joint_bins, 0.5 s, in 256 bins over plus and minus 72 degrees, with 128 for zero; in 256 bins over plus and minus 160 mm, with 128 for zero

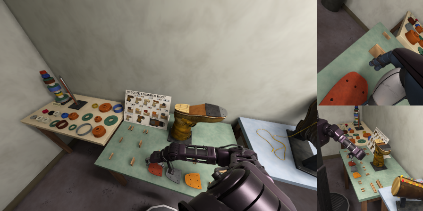R joints 6 54 -46 112 45 -39 -6, 347 -150 75, -1 1 -100, 65 76 0, 81, tips 13 -9 104, 20 88 105, 5 89 105, -8 34 56, -18 33 50. Torso joints 703. Base. Camera 124 -45 753, 66 -38 -65, -50 -87 0

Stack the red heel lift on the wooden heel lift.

128 126 125 122 130 132 123 255 128 128 128 128 128 128 128 128 128 128 128 128 128 128 128 128 128 128 128
